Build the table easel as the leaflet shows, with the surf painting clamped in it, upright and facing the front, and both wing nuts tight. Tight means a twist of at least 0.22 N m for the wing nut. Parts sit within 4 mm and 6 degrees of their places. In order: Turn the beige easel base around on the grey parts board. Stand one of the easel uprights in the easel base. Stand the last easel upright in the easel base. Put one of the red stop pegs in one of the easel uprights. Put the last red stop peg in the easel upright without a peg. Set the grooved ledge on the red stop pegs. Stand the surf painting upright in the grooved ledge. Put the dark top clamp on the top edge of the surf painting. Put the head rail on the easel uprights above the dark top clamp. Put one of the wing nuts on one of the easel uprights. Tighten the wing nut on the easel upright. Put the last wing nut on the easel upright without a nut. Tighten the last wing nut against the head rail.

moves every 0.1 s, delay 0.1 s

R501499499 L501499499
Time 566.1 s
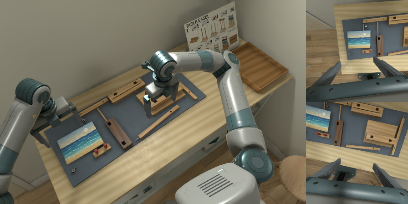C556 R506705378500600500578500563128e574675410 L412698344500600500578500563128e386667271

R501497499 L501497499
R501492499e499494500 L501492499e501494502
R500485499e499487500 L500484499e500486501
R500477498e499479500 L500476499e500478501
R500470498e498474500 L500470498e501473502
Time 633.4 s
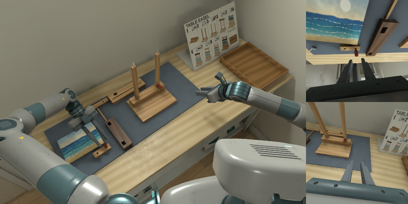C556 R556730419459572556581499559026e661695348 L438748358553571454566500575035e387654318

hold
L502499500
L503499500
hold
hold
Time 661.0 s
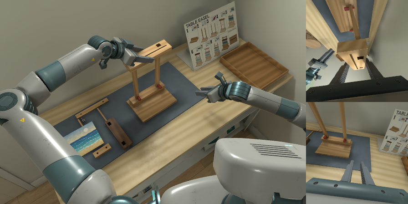C556 R556730419459572556581499559026e661695348 L492680433561562550441493581061e398637332

L500510498504500503500
L500509498504500502500
L501508498504501502500
L501506498
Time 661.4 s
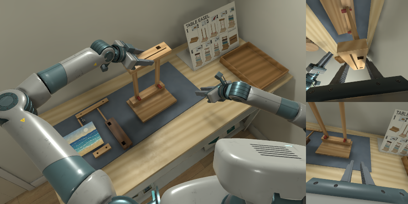C556 R556730419459572556581499559026e661695348 L492684433559562553441488580061e398637332

L500503498
hold
hold
hold
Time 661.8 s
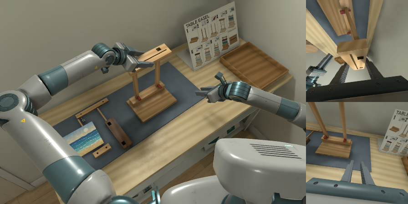C556 R556730419459572556581499559026e661695348 L492686433558561553442485580061e398638332

hold
L501500499501499500500
L501501499
L501502499
L500502499
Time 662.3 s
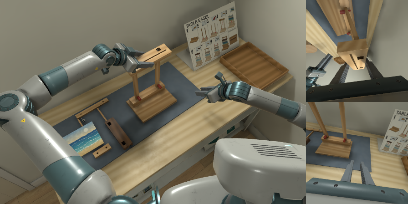C556 R556730419459572556581499559026e661695348 L492687433558561554442485580061e398638332

L500503499
L499502499
L499501500
L499499501499500499500
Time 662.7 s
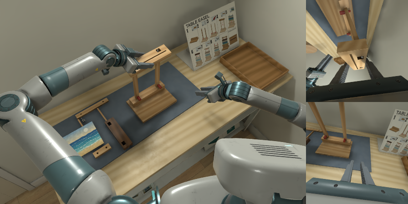C556 R556730419459572556581499559026e661695348 L492688433558561554442485580061e398639332

L499498501495500497500
L499498501491500494500
L499498500491500493500
L500499499493500494500e504505505
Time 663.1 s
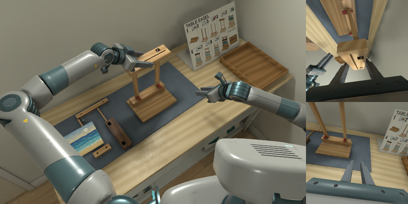C556 R556730419459572556581499559026e661695348 L491688434561562550441493581061e398640333

L500501498496499496500
L501501497
hold
L501500498500500500500
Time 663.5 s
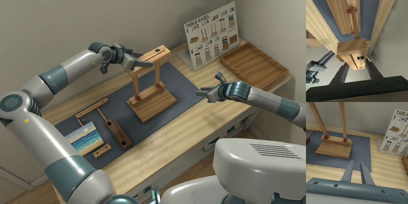C556 R556730419459572556581499559026e661695348 L491689434563562547440500580061e399641333

hold
hold
hold
L500501498
L500505498
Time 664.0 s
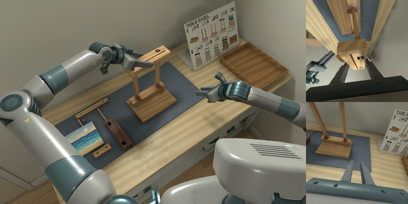C556 R556730419459572556581499559026e661695348 L492689434563562547441500580061e399641333

L500513498
L500520499
L500526499500501499500
L500531498
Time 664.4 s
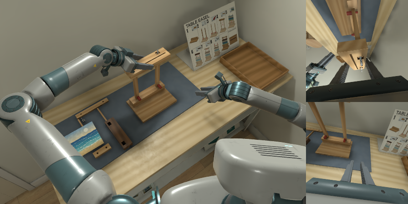C556 R556730419459572556581499559026e661695348 L492693434563562547441500580061e399644333

L500533498
L500534498500500500500
L500534498
L500533498
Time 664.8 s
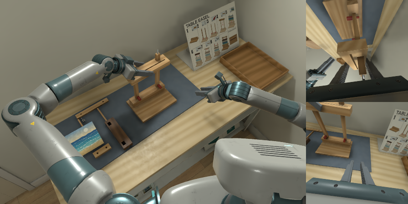C556 R556730419459572556581499559026e661695348 L491705434564562546441501581061e399651334

L500534498
L500534499
L501533499
L501533498e506519503
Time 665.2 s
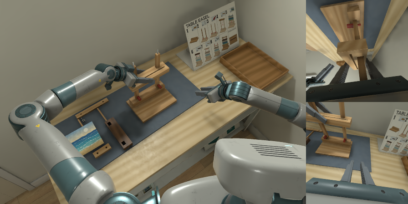C556 R556730419459572556581499559026e661695348 L491718434564562546441501581061e400658334

L500534498e508520505
L500534498
L500533499
L500532499
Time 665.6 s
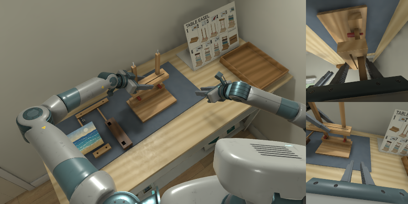C556 R556730419459572556581499559026e661695348 L492731434564562546441501581061e402665335

L501526499
L500520498
L500511498
L500505499
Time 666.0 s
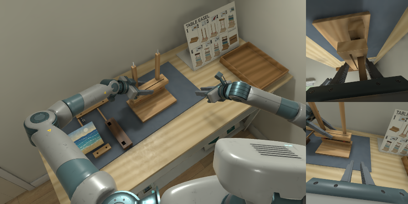C556 R556730419459572556581499559026e661695348 L492741434564562546441501581061e404672335

L500501499
hold
hold
hold
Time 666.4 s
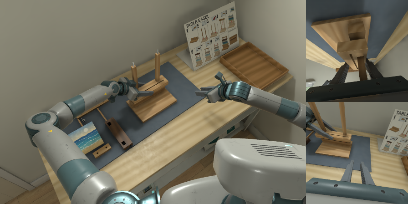C556 R556730419459572556581499559026e661695348 L491743434564562546441501581061e404673335

L501499499500500500516
hold
hold
hold
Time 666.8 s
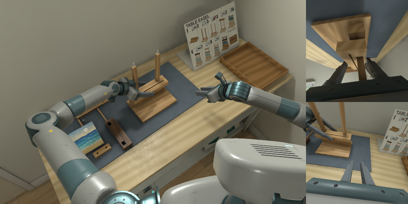C556 R556730419459572556581499559026e661695348 L492743434564562546441501581077e404672335

L500499498
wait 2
L496494496
L491488492
L482478486
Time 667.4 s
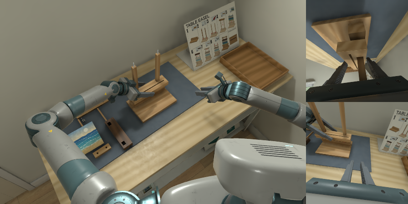C556 R556730419459572556581499559026e661695348 L491743433564562546441501581077e404672335

L474471480
L468467476
L466466474
L468469475
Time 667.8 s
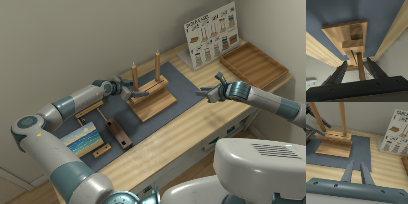C556 R556730419459572556580499559026e661695348 L483734428564562546441500581077e396667328

L471472479
L479480484
L486486488
hold
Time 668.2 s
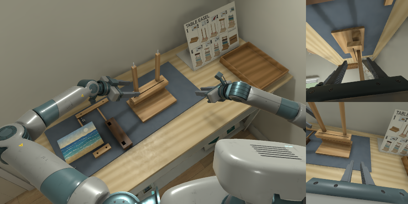C556 R556730419459572556581499559026e661695348 L472724420564562546441500581077e388662317

hold
hold
hold
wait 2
B500499506
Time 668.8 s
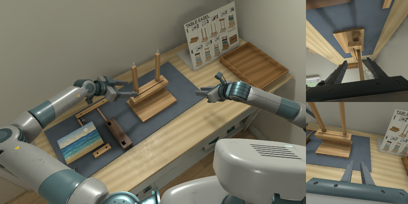C556 R556730419459572556581499559026e661695348 L471723419564562546441501581077e387661315

B500497516
B501495528
B502493539
B502491550
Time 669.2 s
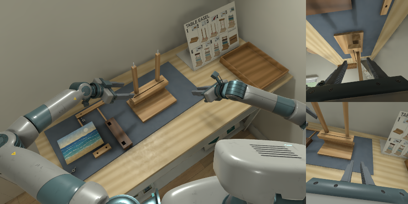C556 R550730419457572554578499563026e658695353 L464723416562562549438501578077e385661309

B502490559
B502489566
B503487572
B503486576
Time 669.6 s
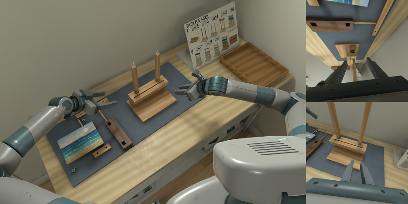C556 R525730420448572546566499575026e643695373 L442723402553562558425501567077e381661283

B503486579
B503487580
B504487578
B503487575
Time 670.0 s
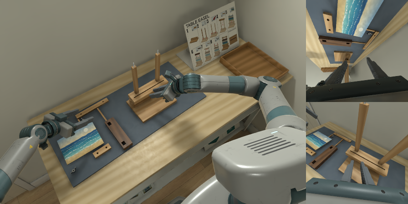C556 R492730415439572533547500588026e617695396 L415723378538562569412501548077e384661248

B503488570
B502489563
B502490555
B502492546
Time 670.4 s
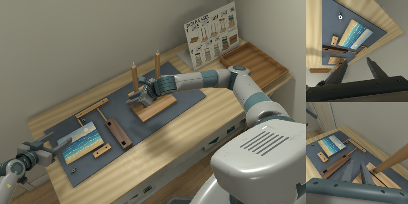C556 R464730403434572520528499596026e590695411 L396723351523562575404501528077e393661218

B501494535
B501496523
B500498512
hold
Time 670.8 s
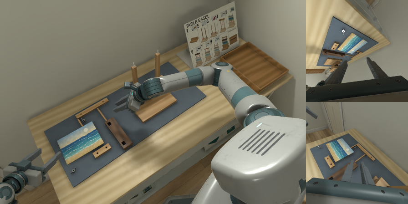C556 R451730395432572512517499599026e575695416 L389723335514562577402501518077e400662203

hold
hold
hold
R498502498496502500506
